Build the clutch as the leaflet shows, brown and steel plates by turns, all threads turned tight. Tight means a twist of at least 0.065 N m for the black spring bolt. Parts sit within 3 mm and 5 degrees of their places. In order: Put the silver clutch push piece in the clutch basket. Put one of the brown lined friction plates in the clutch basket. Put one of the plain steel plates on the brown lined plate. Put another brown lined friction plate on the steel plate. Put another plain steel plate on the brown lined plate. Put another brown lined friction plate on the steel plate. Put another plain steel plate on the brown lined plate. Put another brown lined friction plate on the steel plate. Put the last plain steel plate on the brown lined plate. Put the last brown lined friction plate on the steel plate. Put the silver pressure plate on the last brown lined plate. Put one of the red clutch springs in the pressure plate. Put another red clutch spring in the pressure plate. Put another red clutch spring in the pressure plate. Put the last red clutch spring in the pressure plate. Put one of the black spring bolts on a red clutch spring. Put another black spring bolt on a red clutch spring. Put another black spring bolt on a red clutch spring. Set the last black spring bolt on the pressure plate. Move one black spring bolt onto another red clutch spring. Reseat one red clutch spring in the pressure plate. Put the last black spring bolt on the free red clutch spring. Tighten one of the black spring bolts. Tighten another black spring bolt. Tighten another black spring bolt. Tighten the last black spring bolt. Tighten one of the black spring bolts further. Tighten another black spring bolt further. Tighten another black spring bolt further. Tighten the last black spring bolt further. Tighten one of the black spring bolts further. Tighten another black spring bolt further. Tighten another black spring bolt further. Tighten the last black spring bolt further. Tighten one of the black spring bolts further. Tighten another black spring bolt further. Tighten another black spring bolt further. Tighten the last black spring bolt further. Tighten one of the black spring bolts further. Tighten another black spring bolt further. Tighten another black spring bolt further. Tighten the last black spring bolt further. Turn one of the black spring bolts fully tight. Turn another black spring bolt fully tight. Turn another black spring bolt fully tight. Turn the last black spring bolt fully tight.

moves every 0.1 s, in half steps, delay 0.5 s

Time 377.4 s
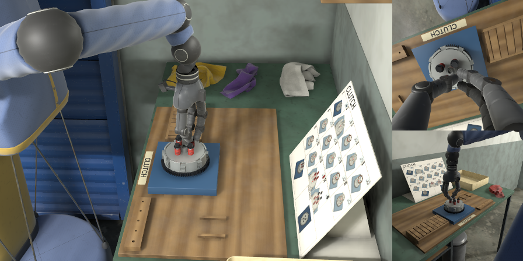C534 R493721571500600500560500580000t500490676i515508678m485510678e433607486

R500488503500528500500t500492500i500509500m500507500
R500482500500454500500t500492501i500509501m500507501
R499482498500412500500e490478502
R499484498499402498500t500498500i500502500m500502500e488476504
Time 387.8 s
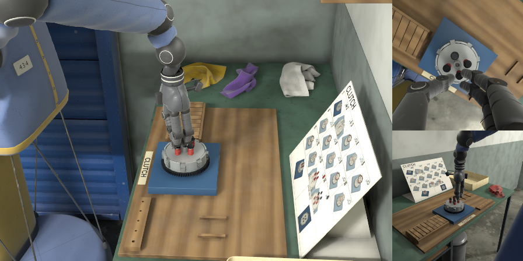C534 R484720565500600500559500419006t500485676i515515678m485514678e420584490

Rt500502499i500500499m500498499
Rt500507498i500498499m500495499
R498498501499512498500
R500498503499548498500t500507497i500497499m500495498
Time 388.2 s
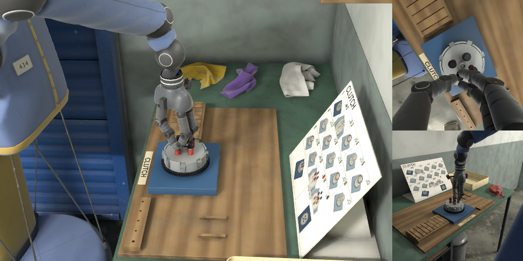C534 R483721565500600500582500442001t500488677i515510678m485512678e420583491

R502498503500584500500t500508496i500495498m500494497e508518490
R502498503500600500500t500509496m500493497
R501498502500602500500t500510496i500494498m500492497
R501498502500602500500t500511495i500493497e505522487
R503498500500604500500t500512495m500491496
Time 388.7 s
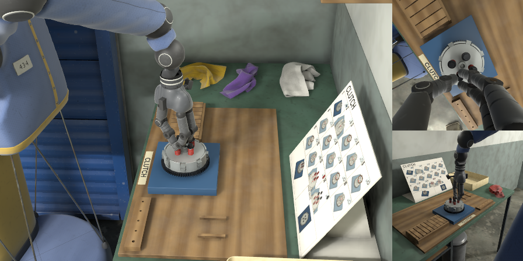C534 R483721565500600500573500432000t500489677i515510678m485511678e420584491

R503498500500604500500e506520488
R502498499500604500500
R500496497500604500500
R500496497500602500500e503522483
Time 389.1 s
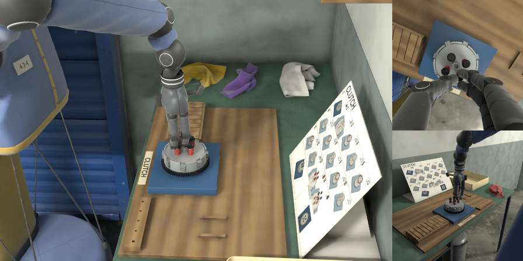C534 R484721565500600500509500400000t500490676i515509677m485510678e421587489

R499496498500604500500
R499498498500602500500e502520486
R498498497500604500500
R496496498500604500500e501520484
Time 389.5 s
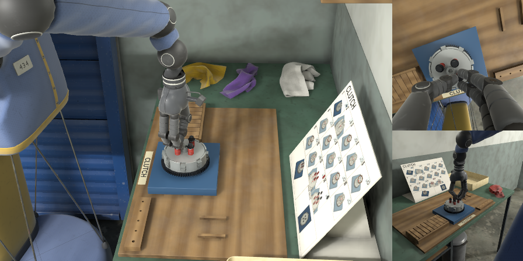C534 R485721565500600500440500420000t500490676i515509677m485510678e423592486

R496498498500604500500
R496498498500602500500e500518486
R494498499501602502500
R494498499501604502500e500520486
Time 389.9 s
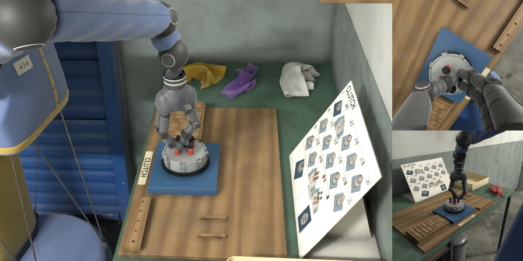C534 R485721564500600500402500480000t500490676i515508677m485510678e423595484

R493498500500604500500
R494496502500602500500e501518487
R494498502500602500500t500510495i500495498m500489495
R493498505502602499500e499520488
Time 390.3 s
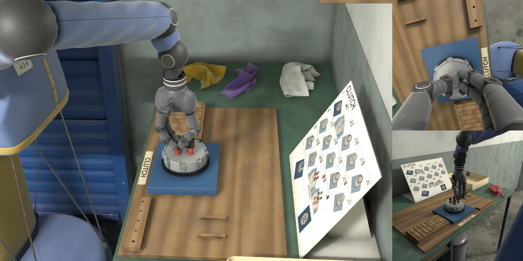C534 R485721563500600500414500551000t500491676i515508677m485511678e423599481

R493496505500598500500e500518490
R495496503500598500500e501516492
R496496505500598500500
R496496505502598499500e501518492
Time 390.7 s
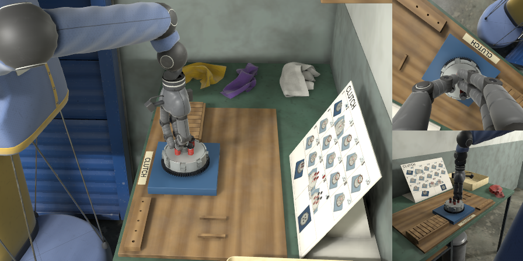C534 R484721563500600500471500596000t500491676i515508677m485511678e423602479

R497496507502598499500
R499496506500600500500e504516495
R499496506500600500500t500507497i500497499m500492497
R500498507500598500500t500502499i500499499m500498499e504514495
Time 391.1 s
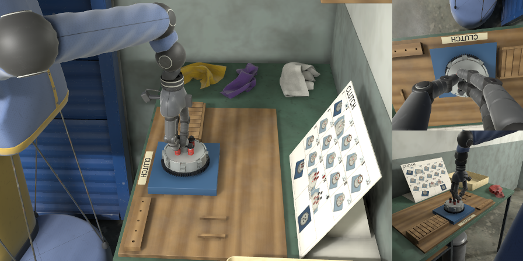C534 R483721563500600500540500592000t500491676i515508677m485511678e424605478

R501498504500598500500t500499500i500501500m500501500
R501492504500550500500t500498500i500503500m500503500
R500486500499472498500t500497500i500505500m500504500e493492497
R500482497499420498500t500495500i500506500m500505500e488480501
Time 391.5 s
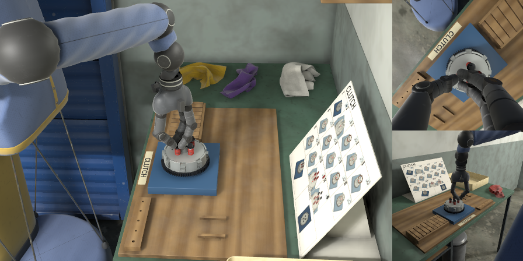C534 R483721564500600500590500544000t500491676i515507677m485511678e425608477

R499480498499402498500t500494500i500506501e488482501
R500484500498402501500m500502500e491486501
R503486500498402501500i500503501e492484503
R504490499500402500500e493486505
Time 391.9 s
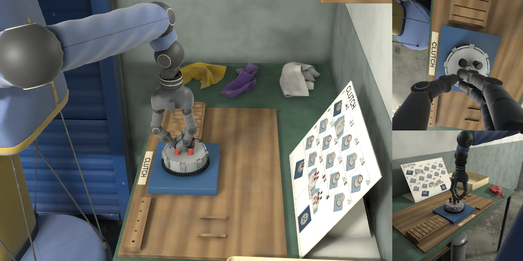C534 R483721564500600500599500514001t500488676i515509677m485513678e425609476

R506494501500402500500e497490502
R507496500499402498500
R508496501499402498500e500490507
R508496501497402500500
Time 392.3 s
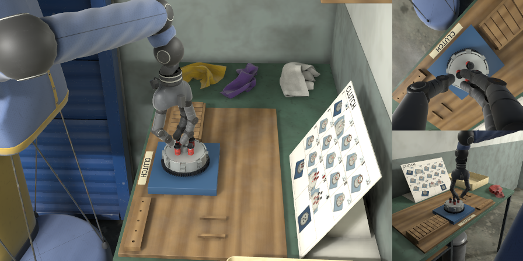C534 R483718563500600500567500574011t500483676i515515677m485517678e423604478

R509496503498402501500
R512498504500402500500e502490510
R514498502500404500500e501486512
R512496504499402498500e502486513
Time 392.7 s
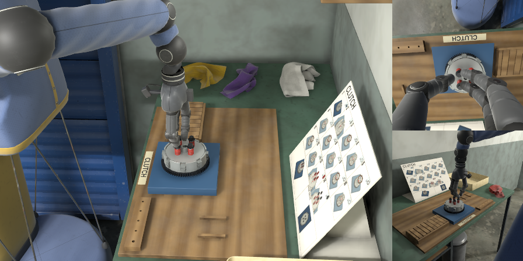C534 R485717563500600501503499600011t500482676i515516678m485517678e422601479

R513496505499402498500e504488512
R513496505499402498500e505486514
R512498504500402500500e505486514
R511498505500402500500e503486515
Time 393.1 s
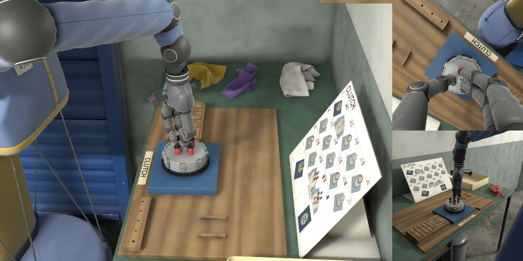C534 R488717563499600500437499578011t500482676i515516678m485517678e423598482

R511496505499402498500e503486515
R509496506499400498500e503486515
R506496505499400498500e502486513
R505498504500398500500e500484514
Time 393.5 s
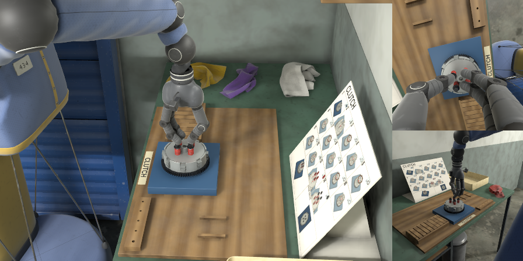C534 R491717563499600500402499519011t500482676i515516678m485517678e424594485

R503496505500398500500
R502498506499398498500
R498500504499398498500e498484514
R497502502500398500500
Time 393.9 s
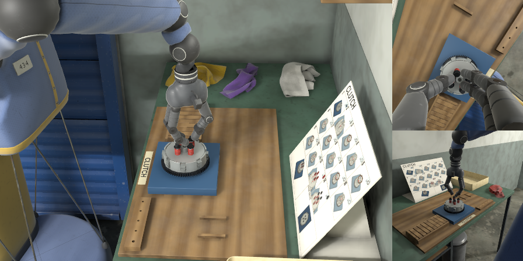C534 R493717564500600500414500450011t500482676i515516678m485517678e424591489

R497504502498398501500
R495508503500400500500e500486514
R494512502499398498500t500503501i500497501m500496500e498484514
R496510501499398498500t500504501i500496501m500495500e498488511
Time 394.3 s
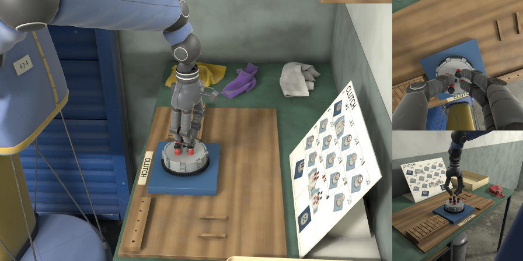C534 R494717564500600500469500405011t500482676i515516678m485517678e424586492

R496510501500398500500t500504500i500495500m500495500e498490511
R496506501500422500500t500506500i500494500m500495500
R497502502500462500500t500506500i500494500m500495500
R498498501t500501500i500499500m500499500
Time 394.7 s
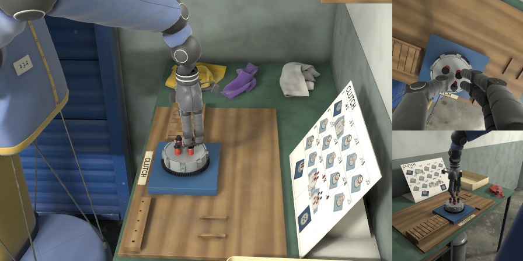C534 R493719564500600500541500409010t500483676i515516678m485516678e423582495

Rt500504497i500497498m500496498
Rt500508495i500495496m500493496
R500498503500526500500t500509495
R502496503500566500500t500507497i500496498m500495498
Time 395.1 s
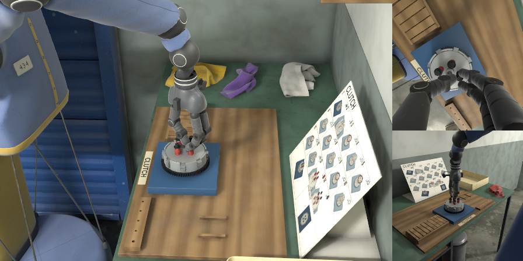C534 R492721564500600500582500442000t500488677i515510679m485511679e423580497

R502496503500594500500t500508497i500495498m500494498e509524484
R504496502500604500500t500509496i500494497m500494497
R504496502500604500500t500510496i500493497m500493497
R503496500500604500500e509524484
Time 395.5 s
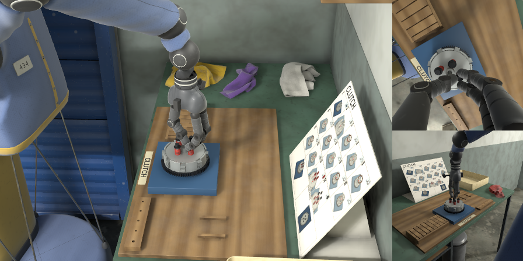C534 R492721564500600500578500438000t500489676i515509677m485509677e423581497

R503496500499604498500
R503496500499604498500
R502496499500604500500e506528481
R502496499500604500500
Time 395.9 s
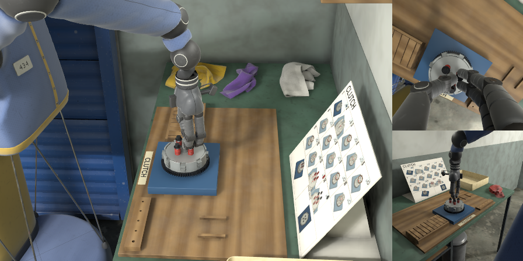C534 R493722564500600500520500402000t500489676i515508677m485509677e425586494

R500496497500602500500e504524485
R500496497500602500500
R500496497500602500500
R499496498500602500500e503524483
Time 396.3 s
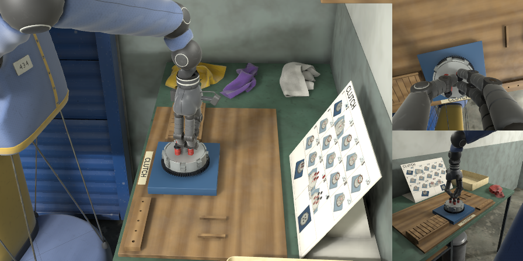C534 R494722564499600500441500419000t500489676i515508677m485509677e426590491

R498496497500602500500
R496496498500602500500e501522484
R496496498500602500500
R496496498500602500500e502522486
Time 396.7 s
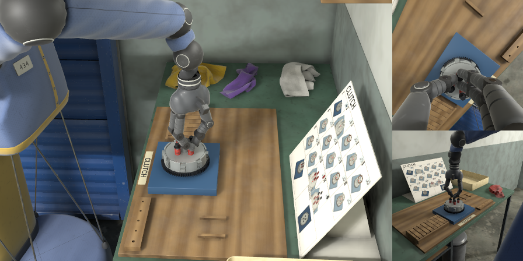C534 R495722564499600500405499470000t500489676i515508677m485509678e427595487

R494496499500604500500
R494496499500602500500e502520489
R494496502500602500500
R494496502500602500500
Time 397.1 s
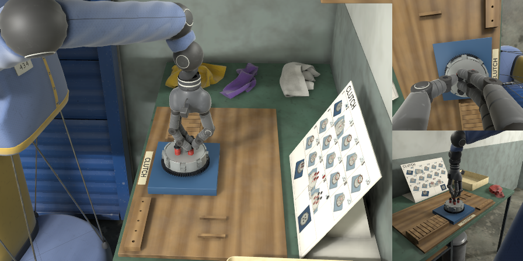C534 R494722563500600501409499541000t500489676i515508677m485509678e427600484

R494496502500602500500e503520491
R495496503500600500500
R495496503500598500500e503516493
R496496505500596500500
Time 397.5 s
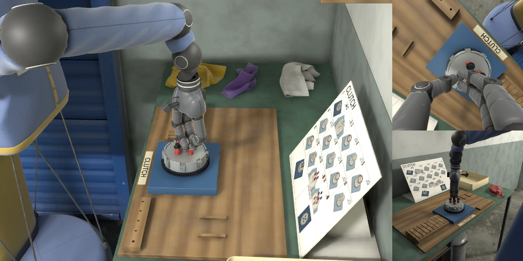C534 R494722562500600501460500592000t500489676i515509678m485510678e427603482

R496496505500598500500
R496496505500598500500e504518492
R499496506500598500500
R499496506502598499500i500493497m500493497e503516493
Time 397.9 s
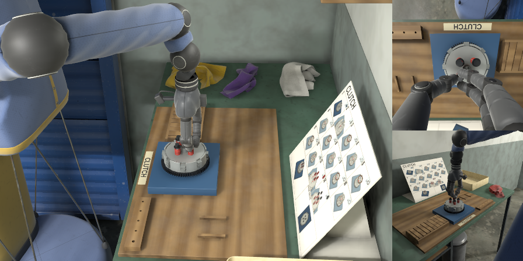C534 R493722562500600500531500595000t500490676i515509678m485510678e428607480

R499496506502600499500t500502499i500499499m500499499
R499496506500586500500t500495500i500506500m500505500
R501490502500522500500t500493501i500508501m500507501e497498500
R502484499500448500500t500493501i500508501m500508501
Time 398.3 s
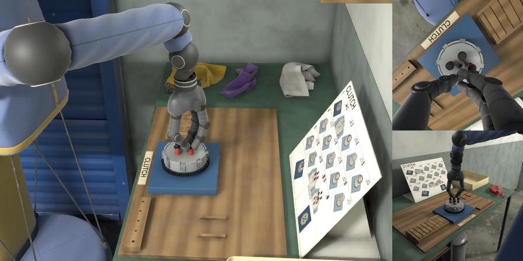C534 R492722563500600500585500553000t500489676i515509678m485509678e429610479

R499480498500408500500t500495501i500506501
R497482500500400500500t500498500i500502500m500502500e490480502
R500484500499402498500
R501488502499402498500
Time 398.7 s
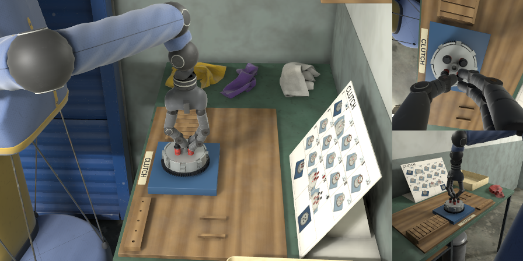C534 R492721563500600500600500506004t500486676i515512678m485512678e429612479

R501494502498402501500e499488506
R502496503498402501500
R503494508497400500500e501484512
R502496510499398498500e501484512
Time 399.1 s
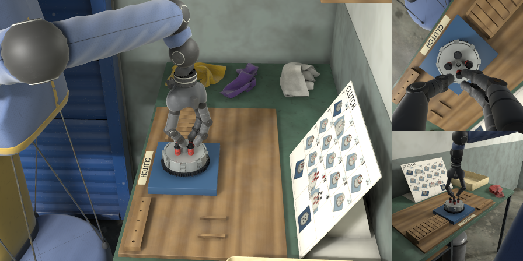C534 R493718562500600501574499567013t500481677i515517678m485517678e427607479

R504496512500396500500e502484513
R504496512500398500500e505486514
R503498515500398500500e506486515
R503498518499400498500e505484518
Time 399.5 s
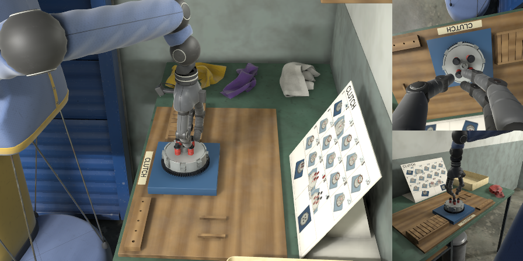C534 R493717563500600500513500599013t500482677i515517678m485517678e427604481

R501498519499398498500e505484518
R501496519500396500500e505484518
R501494519498398501500e505482518
R500496517499398498500e505482521
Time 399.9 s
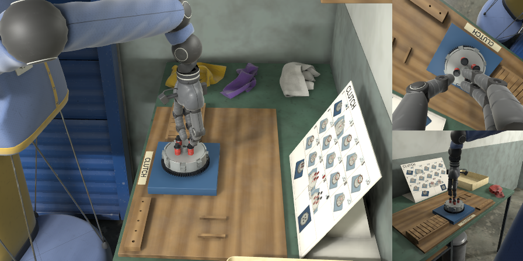C534 R494717565500600501436499577013t500482677i515517678m485517678e428600485

R498498518499394498500e502480520
R497498517500394500500e501482519
R498498518500396500500e502482520
R498496514500398500500e503484518
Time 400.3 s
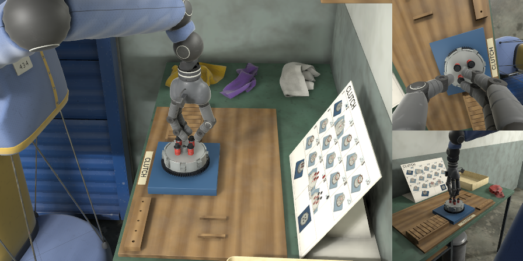C534 R495717568499600500403499523013t500482677i515517678m485517678e429595489

R496496512500398500500e499482516
R497498509499398498500e498480518
R496500508499398498500e496482515
R495502506500398500500e496484512
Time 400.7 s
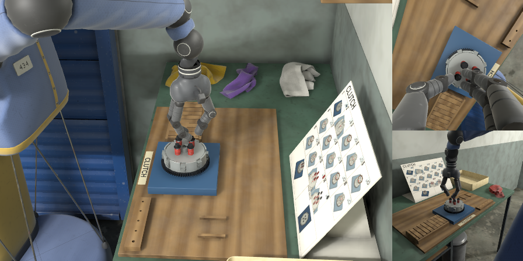C534 R495717571499600500413500450013t500482677i515517678m485517678e429590494

R495504503500398500500
R497508502500400500500
R496512501500398500500t500504500i500496500m500495500e501488512
R496512501499396498500t500505500i500495500e499484516
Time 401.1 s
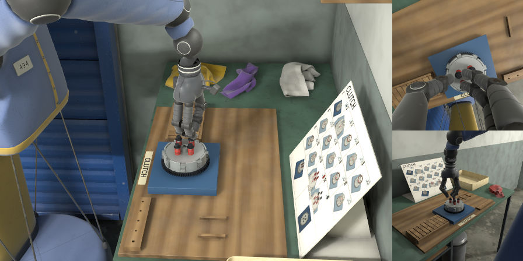C534 R494717573500600500469500405013t500482677i515517678m485517678e429585498

R496510501499398498500t500505500i500495500m500495500e499484516
R494506502500426500500t500505500i500495500m500494500
R496500501500464500500t500505500i500495500m500494500
R498498501t500499500i500495500
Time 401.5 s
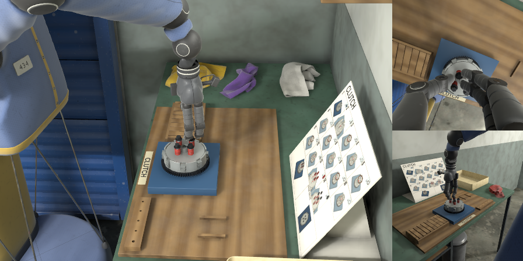C534 R494720573500600500541500409012t500482677i515517678m485516678e428582501

Rt500504498i500497498m500497498
Rt500507496i500495497m500496497
R500498503500526500500t500509496m500496497
R501498504500566500500i500495498m500495498
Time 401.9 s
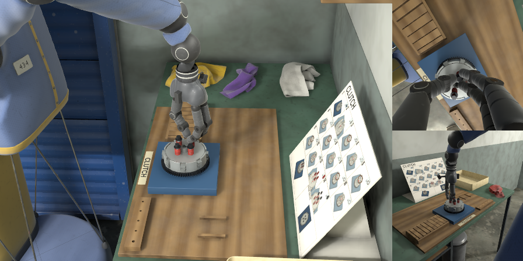C534 R493721573500600500581500442000t500488677i515511678m485510679e427579503

R502496503500592500500t500508497e510526486
R502496503500600500500t500509497i500495498m500493498
R502496503500602500500t500511496i500494498m500492497
R501498502500602500500t500511495i500493497e509526481
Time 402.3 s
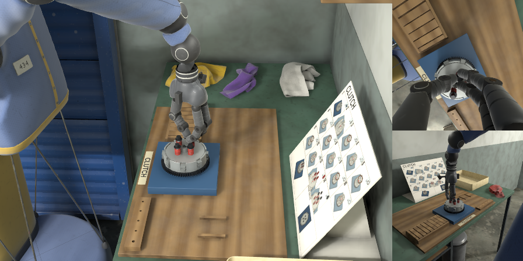C534 R493721573500600500578500437000t500488676i515508677m485509678e428580503

R503498500500602500500
R503498500502602499500e507526483
R502498499502602499500
R502498499500602500500
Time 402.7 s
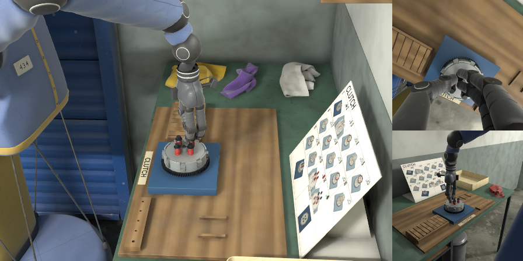C534 R494721574500600500520500402000t500489676i515508677m485509678e429585500

R502498499500602500500e506526484
R502498499500602500500
R499498498499602498500
R499498498499602498500e505524482
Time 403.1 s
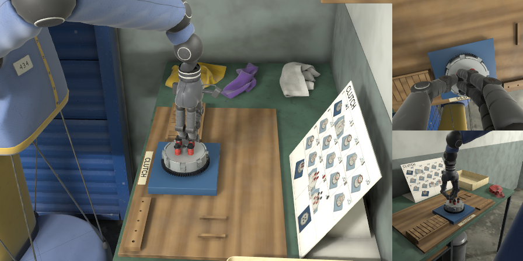C534 R495721573500600500449500414000t500489676i515508677m485509678e431590496

R498498497500602500500
R498498497500602500500e503524483
R496498498500602500500
R496498498500602500500e502522486
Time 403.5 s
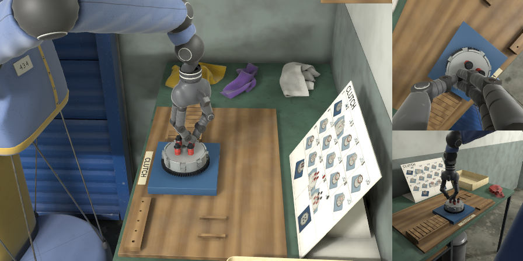C534 R495721573499600500405500470000t500489676i515508677m485509678e432595493

R496498501500604500500
R496498501499604498500
R496498501500602500500e504522488
R496498501500600500500
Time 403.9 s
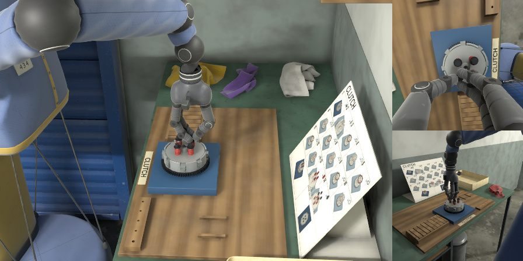C534 R495721572500600500409499542000t500489676i515508677m485509678e432600490

R494498502500600500500e503516493
R495498503500600500500
R495498503500600500500
R495498503500598500500e505520494
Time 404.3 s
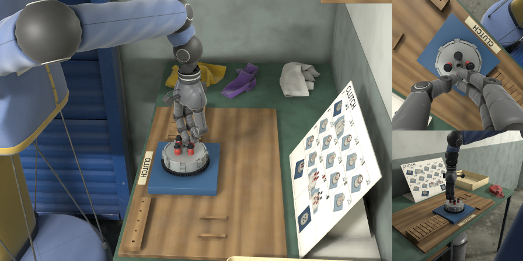C534 R494721571500600501461499592000t500490676i515508678m485509678e433604487

R496498505500598500500
R498498504500596500500
R498498504501598502500e507518495
R499498506501598502500t500509496i500494497m500493496
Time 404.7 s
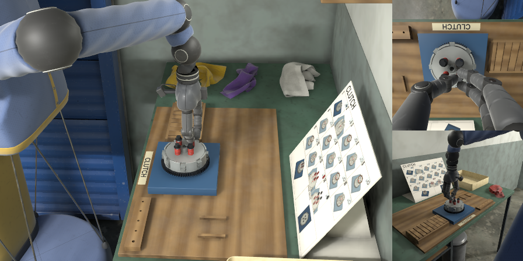C534 R494722571500600501531499595000t500490676i515508677m485509678e433608485

R499498506500598500500t500502499i500500499m500498499
R499496506500586500500t500495500i500507500m500505500e505516497
R500490503500522500500t500493501i500509501m500507501
R500484500500450500500t500492501i500509501m500508501
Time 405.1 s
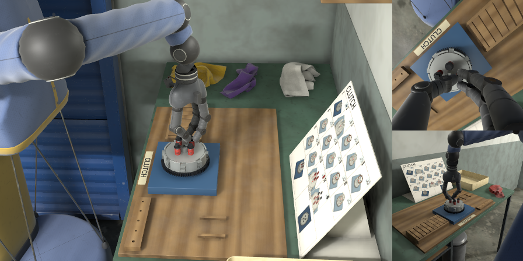C534 R493722572500600500585499553000t500490676i515508678m485509678e434611484

R499482498500408500500m500505500e488480501
R499484498500402500500t500498500i500502500m500502500e488476504
R500484500497402500500e491478504
R500486500497402500500t500501500i500499500e494484502
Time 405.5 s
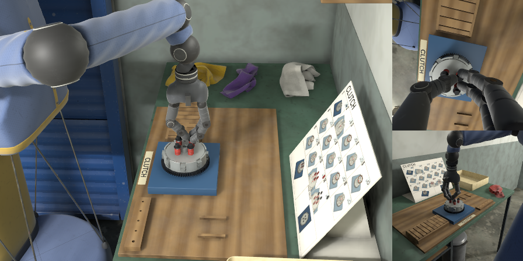C534 R493721572500600500600500506004t500486676i515512677m485512678e435613484

R500492500498402501500e494486502
R500494500500402500500e494488502
R497496502500400500500
R494498502500398500500e492484503
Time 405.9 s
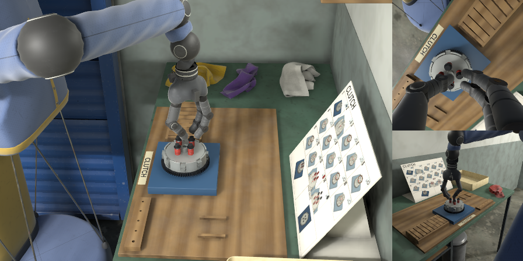C534 R493718572500600500574500567013t500481676i515517678m485517678e433608485

R492498503498396501500
R493496505499398498500
R492498506499398498500e495486503
R489498505500398500500e493484505
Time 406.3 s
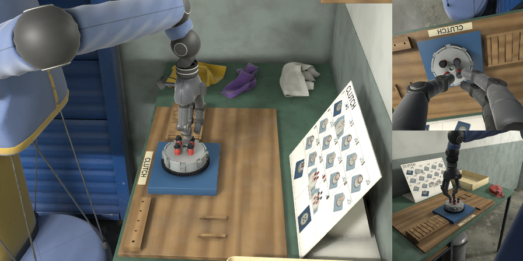C534 R493717571500600500513500599012t500482677i515517678m485517678e432604486

R487496506498398501500e493480507
R487498506498398501500e493484505
R487498506499398498500e493484505
R487496506499398498500e492484503
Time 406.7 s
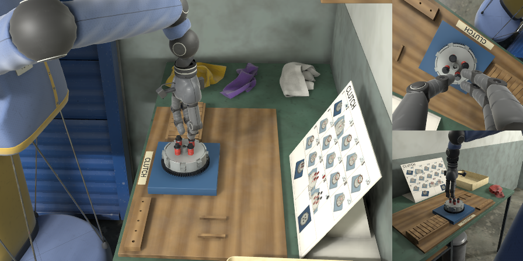C534 R492717572500600501443500582012t500482677i515517678m485517678e430600487

R487496506500398500500e492484506
R486498508498398501500e494484509
R487496506500398500500e493484507
R487496506500398500500e492484506
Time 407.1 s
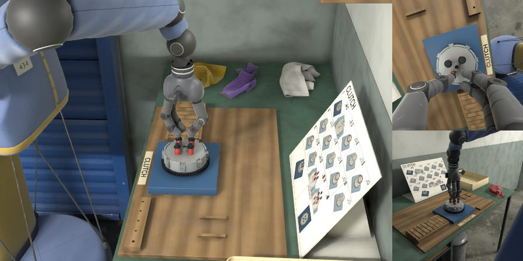C534 R490717572500600500403500523012t500482677i515517678m485517678e429596489

R489496505500396500500e493486505
R490498507500398500500e495486506
R492500506500400500500e494486509
R492502503499398498500e495490506
